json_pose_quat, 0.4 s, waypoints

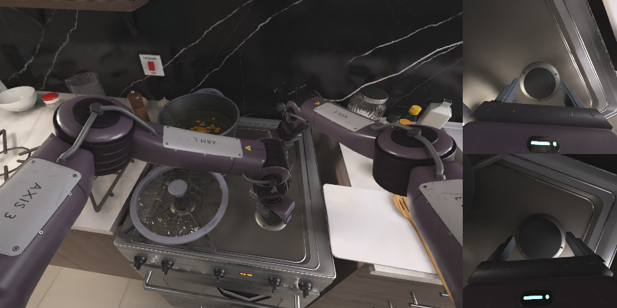R 748 -166 898, 39 14 -91, 33 -94 0, 106. L 472 -122 898, 21 -18 -96, -66 -75 0, 83. Base. Head 0 46. Camera 139 -1 1487, 69 0 -72, 0 -100 0
{"right": {"position": [0.748, -0.166, 0.898], "rotation": [0.037, -0.963, -0.162, -0.210], "gripper": 0.106}, "left": {"position": [0.472, -0.122, 0.898], "rotation": [0.047, 0.928, -0.347, 0.130], "gripper": 0.083}, "base": [0.000, 0.000, 0.000], "head": [0.001, 0.798]}

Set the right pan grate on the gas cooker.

{"right": {"position": [0.732, -0.169, 1.002], "rotation": [0.028, -0.979, -0.131, -0.152]}, "left": {"position": [0.463, -0.110, 1.003], "rotation": [0.046, 0.933, -0.321, 0.154]}}
